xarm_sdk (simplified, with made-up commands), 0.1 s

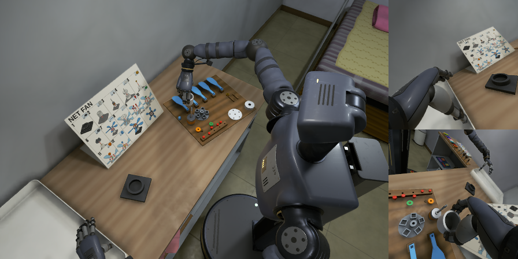R 440 -476 164, -1 -1 -100, 5 100 -1, 49, tips 15 14 124, 24 79 125, 6 78 125, -10 43 56, -22 42 51. L 668 212 151, 16 -54 -82, -67 55 -50, 96, tips 15 12 123, 21 -106 124, 4 -106 125, -13 -107 122, -28 -104 102. Base. Camera 358 361 1088, 2 -57 -82, -99 -11 5
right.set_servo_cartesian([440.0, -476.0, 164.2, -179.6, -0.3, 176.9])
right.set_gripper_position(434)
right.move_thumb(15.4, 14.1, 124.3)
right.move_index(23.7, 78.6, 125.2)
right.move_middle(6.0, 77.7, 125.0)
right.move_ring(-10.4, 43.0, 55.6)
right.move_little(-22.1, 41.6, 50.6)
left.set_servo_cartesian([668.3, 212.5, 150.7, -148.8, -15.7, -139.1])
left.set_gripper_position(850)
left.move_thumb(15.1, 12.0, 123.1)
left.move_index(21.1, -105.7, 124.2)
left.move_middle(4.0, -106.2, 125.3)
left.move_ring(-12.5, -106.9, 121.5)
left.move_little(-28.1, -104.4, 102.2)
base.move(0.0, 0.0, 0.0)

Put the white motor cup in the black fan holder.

right.set_servo_cartesian([473.8, -432.3, 161.0, -180.1, -0.1, 175.9])
right.set_gripper_position(302)
right.move_thumb(17.0, 36.0, 120.3)
right.move_index(22.5, 66.1, 123.4)
right.move_middle(5.9, 66.4, 122.2)
right.move_ring(-10.6, 43.3, 55.5)
right.move_little(-21.8, 41.6, 50.5)
left.set_servo_cartesian([668.3, 212.6, 151.1, -148.8, -15.7, -139.1])
